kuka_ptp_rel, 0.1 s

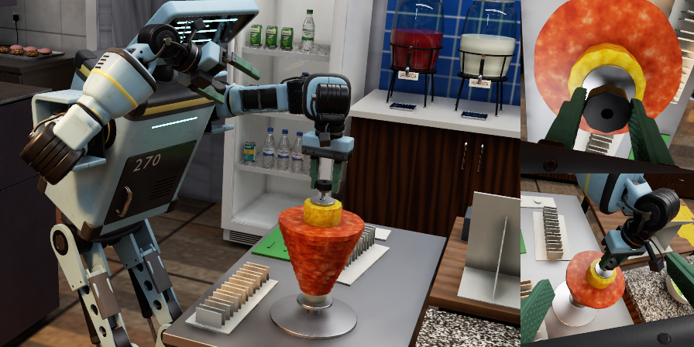R joints 119 48 -45 112 107 -71 146, 451 -113 588, 36 80 -49, 81 -1 58, 110. L joints 127 8 -88 59 -82 100 153, 596 54 355, 0 0 -100, -98 -20 0, 41. Torso joints 423. Base. Camera 1389 -1296 869, -56 77 -30, 80 60 5

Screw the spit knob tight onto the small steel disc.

L: PTP_REL {A1 -0.12, A2 0.02, A3 -0.05, A4 0.12, A5 -0.06, A6 -0.13, A7 0.07}
L: GRIP(30.8)
